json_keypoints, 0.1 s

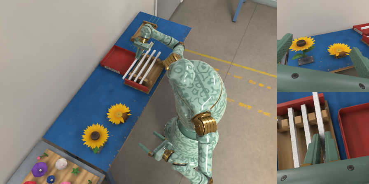R 307 -485 143, 50 44 -74, 69 -72 4, 10. L 458 228 313, 51 -86 -7, -83 -47 -31, 110. Base. Camera 622 755 1621, -13 -53 -84, -96 29 -4
{"right": {"points": [247.2, -537.9, 232.2, 297.1, -474.2, 142.3, 317.7, -495.7, 143.5]}, "left": {"points": [396.8, 330.5, 321.6, 404.4, 197.2, 293.1, 511.9, 258.1, 333.6]}, "base": [0.0, 0.0, 0.000]}

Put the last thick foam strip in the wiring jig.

{"right": {"points": [188.1, -531.6, 226.8, 235.6, -467.0, 136.3, 256.1, -487.8, 136.9]}, "left": {"points": [396.7, 330.5, 321.5, 404.4, 197.3, 292.9, 511.8, 258.2, 333.5]}, "base": [0.1, 0.1, 0.000]}
